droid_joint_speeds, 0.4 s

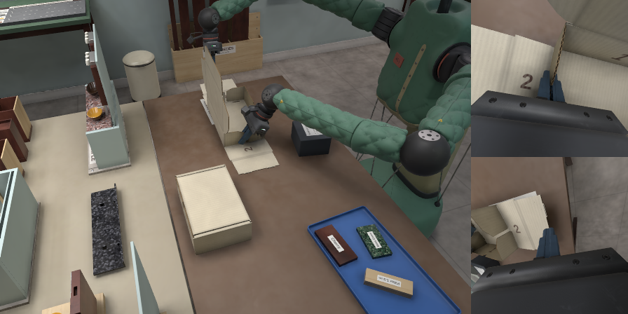R joints 112 49 -114 88 118 -71 31, 874 -316 101, 5 30 -95, 2 -95 -30, 0. L joints 93 39 -96 105 61 -68 77, 871 96 21, 54 -9 -83, 3 -99 13, 2. Torso joints 453. Base. Camera 1164 1107 845, -19 -73 -65, -96 28 -2

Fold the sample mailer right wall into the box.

[-0.16, -0.05, -0.02, 0.01, 0.03, 0.15, 0.00, 1.00, 0.00, 0.00, 0.01, 0.00, 0.02, 0.01, 0.00, 1.00, 0.000, 0.000, 0.000, -0.004]
